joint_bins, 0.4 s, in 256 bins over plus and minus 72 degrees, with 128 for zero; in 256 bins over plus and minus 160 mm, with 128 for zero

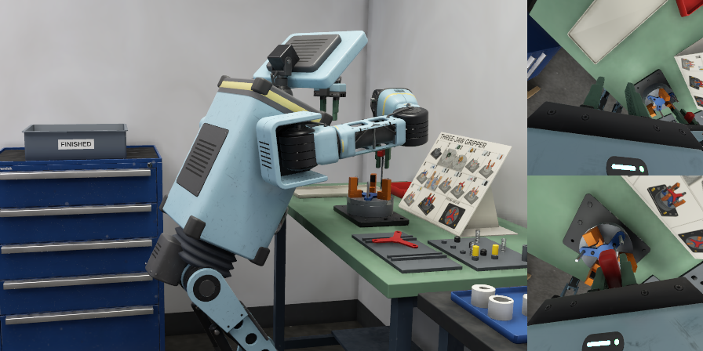R joints 125 5 -82 82 -84 100 -146, 489 36 176, 0 0 -100, 69 -73 0, 17. L joints 149 59 -91 97 110 -114 -109, 455 359 306, 0 0 -100, 49 -87 0, 38. Torso joints 406. Base. Camera -628 -1768 487, 36 92 -17, 93 -36 1

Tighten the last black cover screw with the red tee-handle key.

128 129 125 129 128 125 129 18 128 128 128 128 128 128 128 89 128 128 128 128
